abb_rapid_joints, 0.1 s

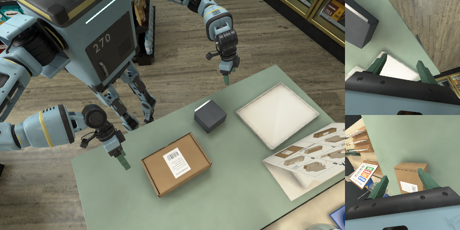R joints 111 70 -125 132 -140 72 9, 411 -363 985, 52 -23 -82, -75 33 -57, 80. L joints 72 36 -67 84 -124 84 51, 564 240 938, 26 4 -97, -13 99 1, 80. Torso joints 512. Base. Camera 714 -398 1703, -31 36 -88, 83 56 -7
T_ROB_R: MoveAbsJ [111.2,70.3,-124.7,132.2,-139.8,72.1,8.9], vmax, fine, tool0;
T_ROB_R: g_MoveTo 80.2;
T_ROB_L: MoveAbsJ [71.6,35.8,-67.3,84.5,-124.2,84.1,51.0], vmax, fine, tool0;
T_ROB_L: g_MoveTo 80.2;
Set_torso [511.7];
Set_base [0.0,0.0,0.0];

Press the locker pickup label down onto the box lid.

Stop;
